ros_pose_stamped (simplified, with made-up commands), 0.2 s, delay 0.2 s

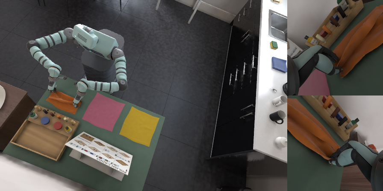R 647 -112 818, 1 0 -100, 100 -5 1, 0, tips 14 30 105, 18 40 105, 3 37 105. L 666 107 826, 2 -1 -100, -100 5 -2, 24, tips 12 -21 104, 18 -58 105, 4 -57 105. Base. Camera 1064 553 2214, -45 1 -89, -35 92 19
right_pose: {position: {x: 0.6466, y: -0.1118, z: 0.8179}, orientation: {x: 0.725, y: 0.688, z: 0.005, w: 0.005}}
right_gripper: {position: 0.0000}
right_thumb: {thumb_x: 0.0138, thumb_y: 0.0304, thumb_z: 0.1053}
right_index: {index_x: 0.0182, index_y: 0.0403, index_z: 0.1049}
right_middle: {middle_x: 0.0031, middle_y: 0.0371, middle_z: 0.1049}
left_pose: {position: {x: 0.6662, y: 0.1073, z: 0.8261}, orientation: {x: -0.690, y: 0.723, z: -0.009, w: 0.004}}
left_gripper: {position: 0.0239}
left_thumb: {thumb_x: 0.0124, thumb_y: -0.0211, thumb_z: 0.1042}
left_index: {index_x: 0.0177, index_y: -0.0579, index_z: 0.1049}
left_middle: {middle_x: 0.0037, middle_y: -0.0574, middle_z: 0.1051}
base: {forward: 0.0000, left: 0.0000, turn_left: 0.000}

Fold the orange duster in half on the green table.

right_pose: {position: {x: 0.6467, y: -0.1119, z: 0.8174}, orientation: {x: 0.725, y: 0.688, z: 0.005, w: 0.005}}
right_thumb: {thumb_x: 0.0158, thumb_y: 0.0606, thumb_z: 0.0905}
right_index: {index_x: 0.0147, index_y: 0.0213, index_z: 0.0952}
right_middle: {middle_x: 0.0045, middle_y: 0.0292, middle_z: 0.1002}
left_pose: {position: {x: 0.6663, y: 0.1075, z: 0.8471}, orientation: {x: -0.690, y: 0.723, z: -0.007, w: 0.005}}
left_gripper: {position: 0.0262}
left_thumb: {thumb_x: 0.0125, thumb_y: -0.0197, thumb_z: 0.1042}
left_index: {index_x: 0.0177, index_y: -0.0590, index_z: 0.1049}
left_middle: {middle_x: 0.0037, middle_y: -0.0587, middle_z: 0.1051}
base: {forward: 0.0000, left: -0.0001, turn_left: 0.000}
